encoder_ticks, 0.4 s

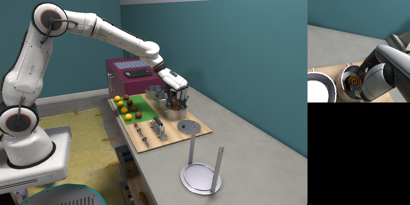R joints -15 22 94 -57 55 65, 716 74 70, 1 -1 -100, 78 -63 2, 15, tips 21 41 176, 22 92 178, 9 62 105, -14 57 94, -30 56 84. Torso joints 374. Base. Camera 348 -704 508, 27 85 -45, 95 -30 0
1876,2301,3123,1394,2679,2785,15,21,41,176,22,92,178,9,62,105,-14,57,94,-30,56,84,374,0,0,2048

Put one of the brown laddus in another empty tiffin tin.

1870,2274,3108,1399,2729,2735,24,21,34,176,22,99,178,8,62,105,-14,58,93,-30,55,84,374,0,0,2048
